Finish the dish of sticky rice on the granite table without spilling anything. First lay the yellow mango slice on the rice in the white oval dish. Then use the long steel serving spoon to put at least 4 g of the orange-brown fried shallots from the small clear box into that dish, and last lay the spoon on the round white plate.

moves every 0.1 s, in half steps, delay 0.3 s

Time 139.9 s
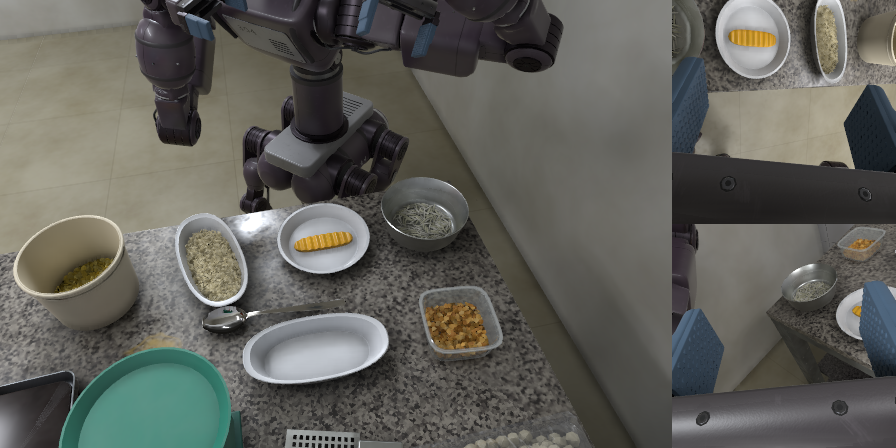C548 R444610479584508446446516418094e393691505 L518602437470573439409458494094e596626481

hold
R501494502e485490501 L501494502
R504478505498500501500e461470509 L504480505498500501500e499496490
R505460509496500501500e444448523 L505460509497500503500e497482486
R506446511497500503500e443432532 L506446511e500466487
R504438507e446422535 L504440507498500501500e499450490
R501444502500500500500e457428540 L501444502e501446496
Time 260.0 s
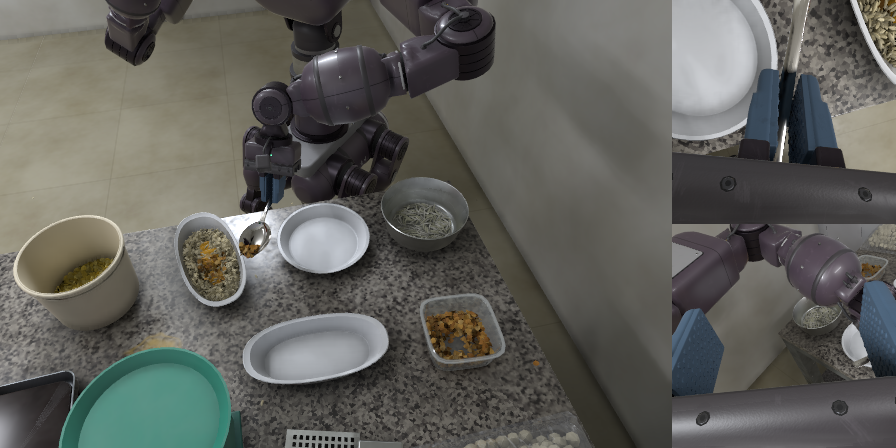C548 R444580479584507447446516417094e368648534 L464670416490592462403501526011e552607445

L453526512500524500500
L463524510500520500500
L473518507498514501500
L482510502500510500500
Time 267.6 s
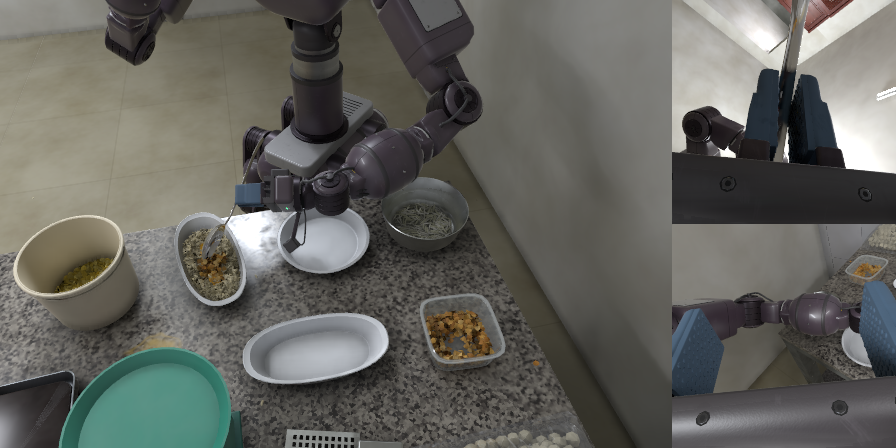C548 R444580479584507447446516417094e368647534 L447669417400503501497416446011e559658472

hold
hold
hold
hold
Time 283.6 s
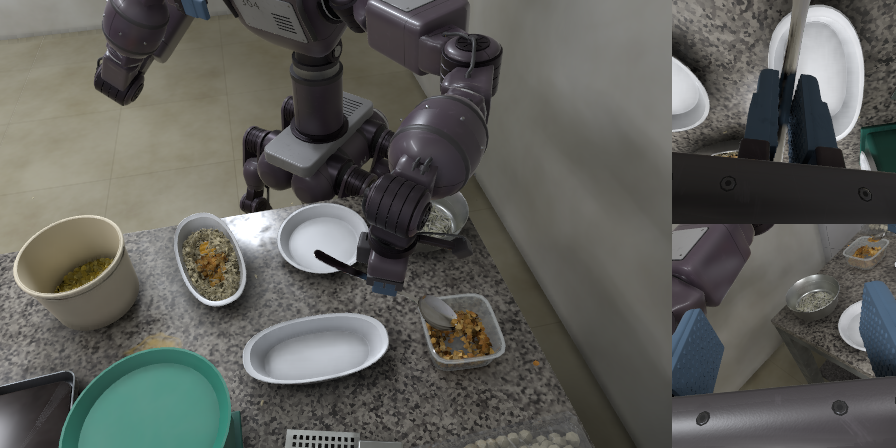C548 R444600479584507446446516417094e359667519 L516662359496600501478500403011e554614437

hold
L499500490499492503500
L499498479498480505500
L501496466497466510500
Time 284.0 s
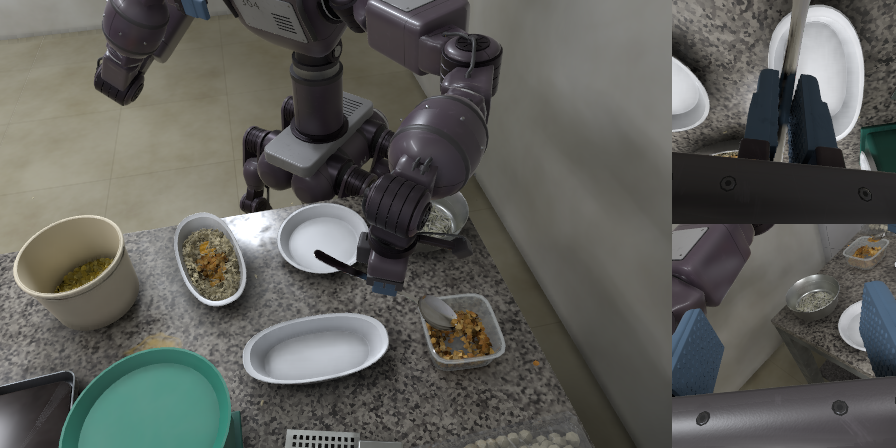C548 R444600479584507446446516417094e359667519 L516662359496600501478500403011e554614437

L503496454496454512500
L511494446495444516500
L517494444495440516500
L526494445493438517500
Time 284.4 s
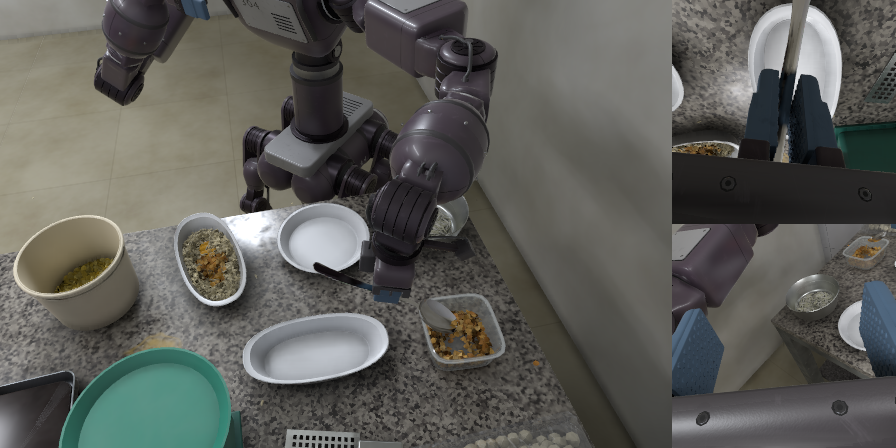C548 R444600479584507446446516417094e359667519 L516662354492600498495498400011e552615435

L531494447493438517500
L538496451493438517500
L540498457493442517500
L537510466494450515500
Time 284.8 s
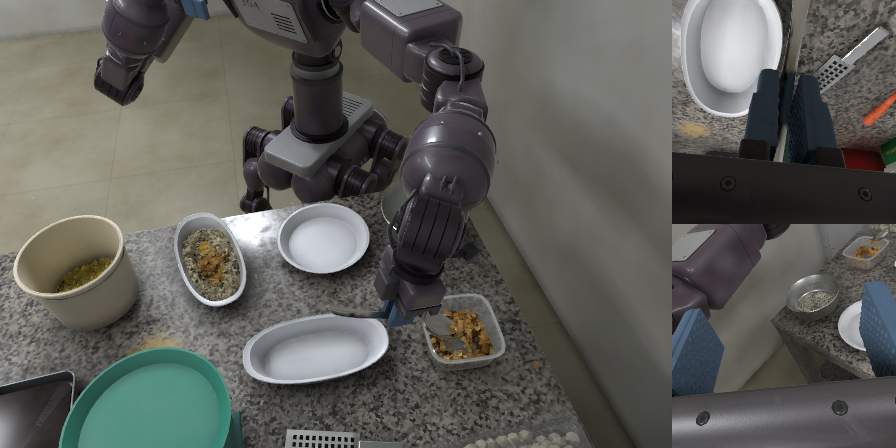C548 R444600479584507446446516417094e359667519 L520661342482598489537496407011e546618432

L530522477495462510500
L518540490498480505500
R500500500 L510546499
L504540505
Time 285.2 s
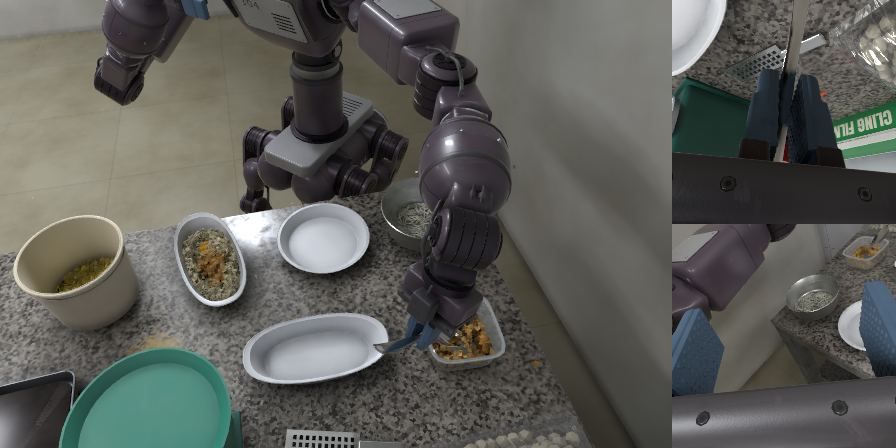C548 R444600479584507446446516417094e359667519 L528662334477595477569499428011e543619431

L504528507
L505520509
L508520510
L508520510502500499500
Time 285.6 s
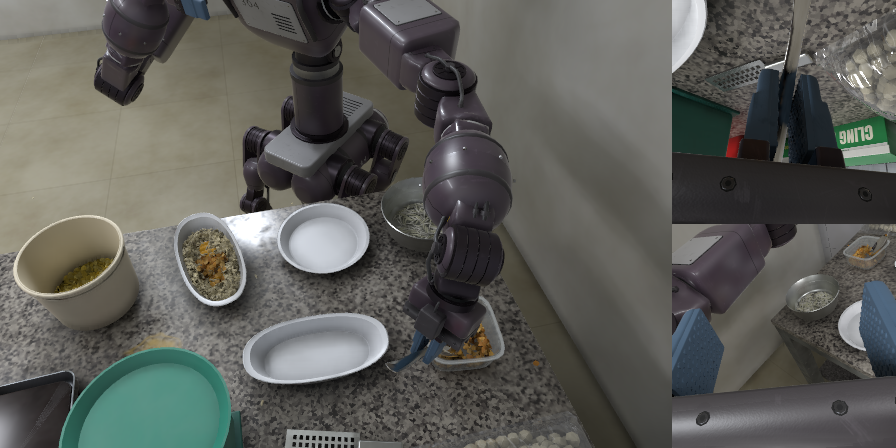C548 R444600479584507446446516417094e359667519 L530670334478594475573499432011e544623432

L508520512504500499500
L510516511505500496500
L513514513505500496500
L513510514505500496500
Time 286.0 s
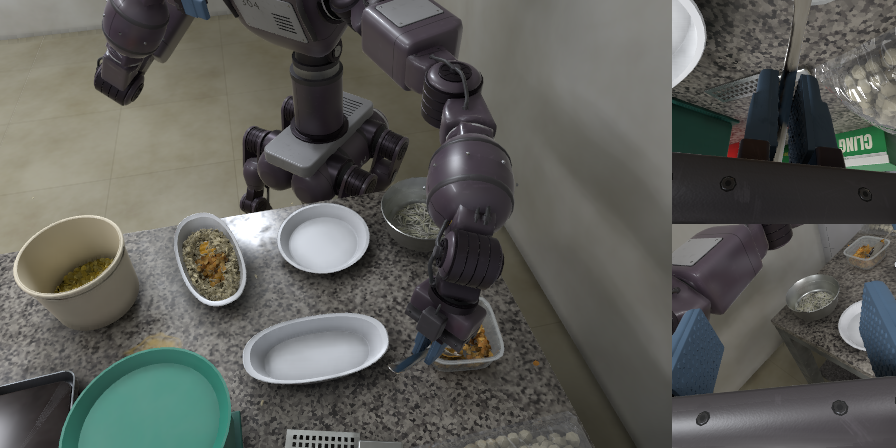C548 R444600479584507446446516417094e359667519 L531674336478594476573500432011e547625433

L515508518
L517504519
L517502519502500499500
L510506516506504494500
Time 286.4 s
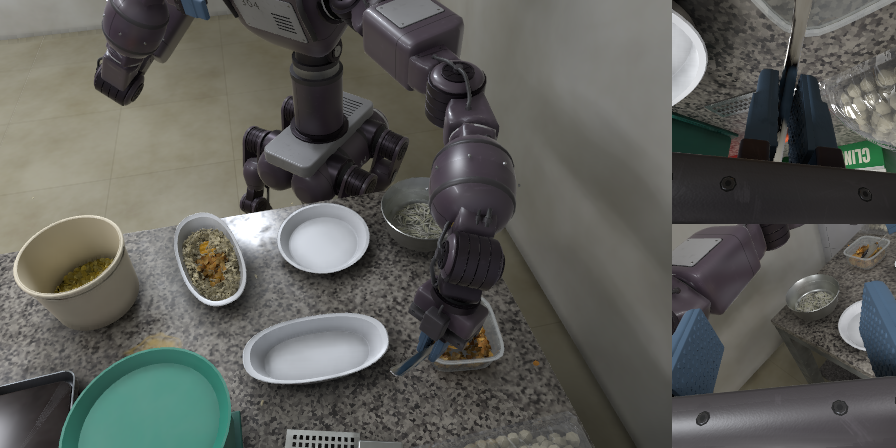C548 R444600479584507446446517417094e359667519 L533676339480596479573500432011e549625434

L499512511511508488500
L491522510517512482500
L489530510522516478500
L487532511524518473500
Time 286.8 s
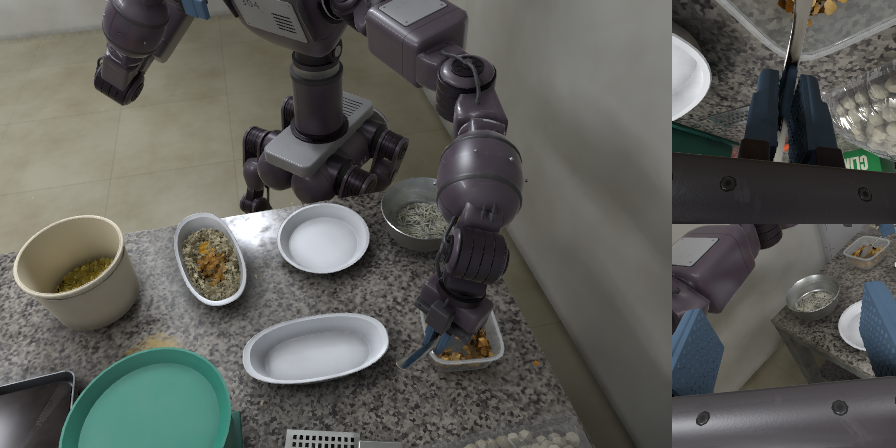C548 R444600479584507446446516417094e359667519 L536678342483597482572500430011e553624436

L487532513524516471500
L488524515521514474500
L493516515518512477500
L494508515516512478500
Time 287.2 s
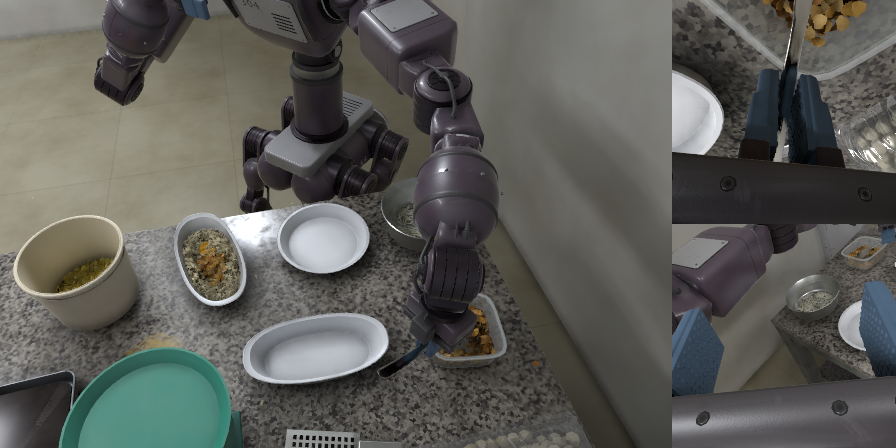C548 R444600479584507446446516417094e359667519 L534684344498600498564500423011e543627432

L492504513514512478500
L489502510514512480500
L489500510513514481500
L485498511511518482500
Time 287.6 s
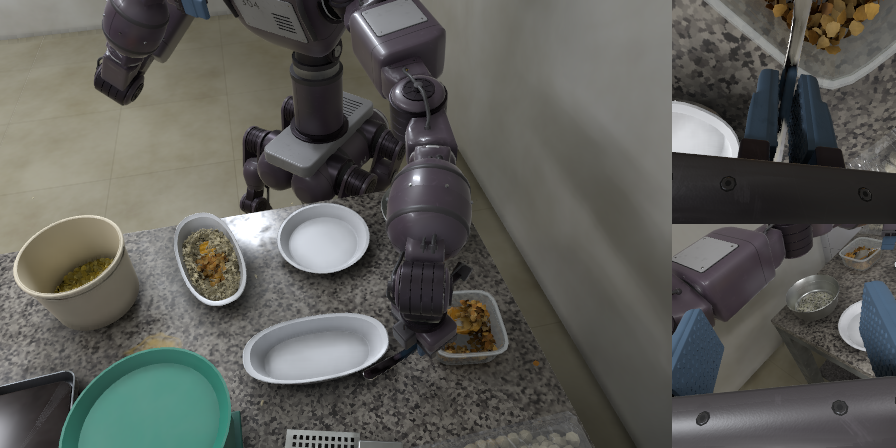C548 R444600479584507446446516417094e359667519 L532687347515598510557500418011e532629428

L485494511509520482500
L483486512508522487500
L481478513505522490500
L483468512502524495500
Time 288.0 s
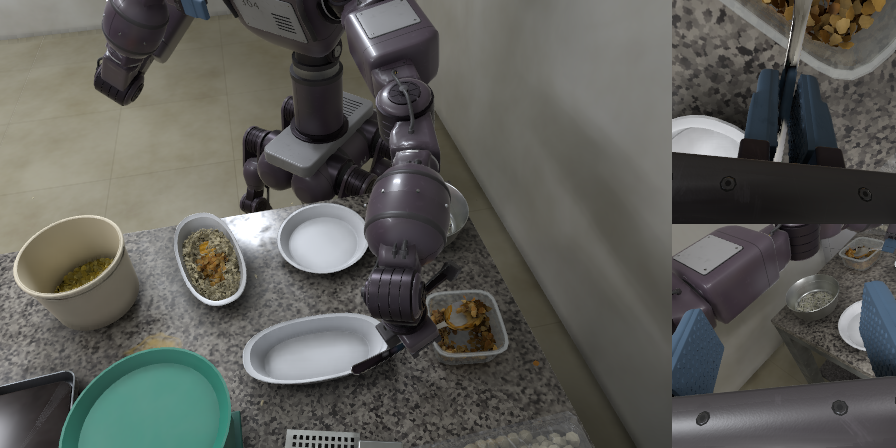C548 R444600479584507446446516417094e359667519 L530687349529594515547500412011e527630427

L484460514501524497500
L484454516502526499500
L487450519502526499500
L491452518502522499500
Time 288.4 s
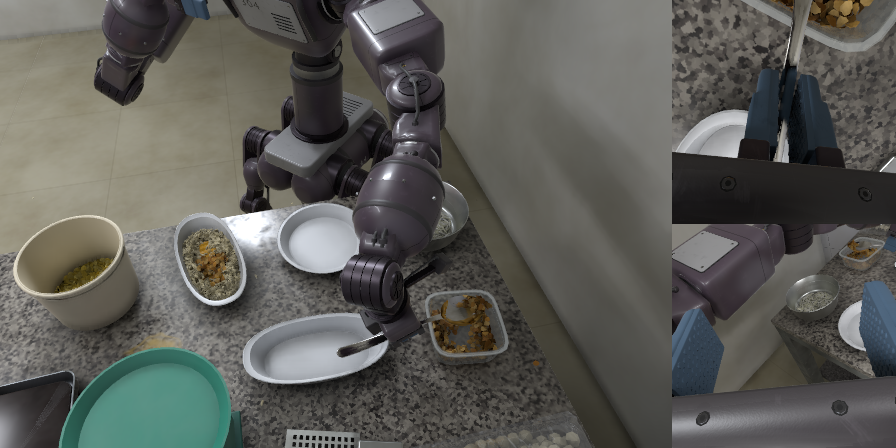C548 R444600479584507446446516417094e359667519 L526682352537592513532500405011e531626428

L494462515500518500500
L494478508
L499492503500504500500
hold
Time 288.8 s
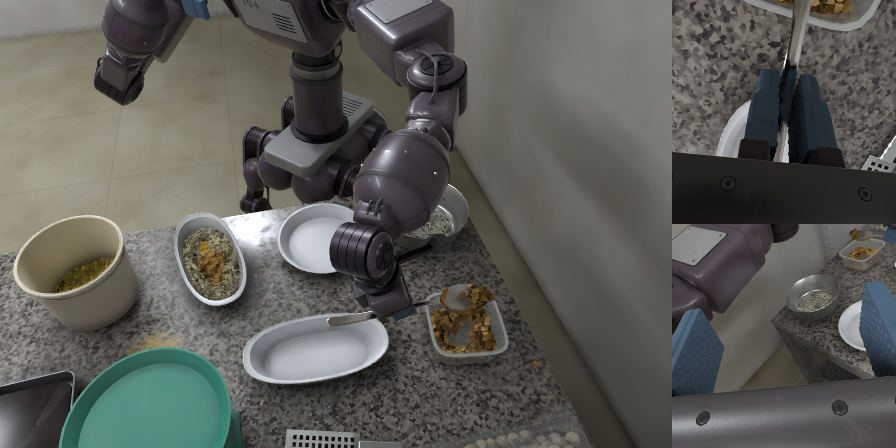C548 R444600479584507446446516417094e359667519 L524672355539592507516501401011e540619430

hold
hold
hold
hold
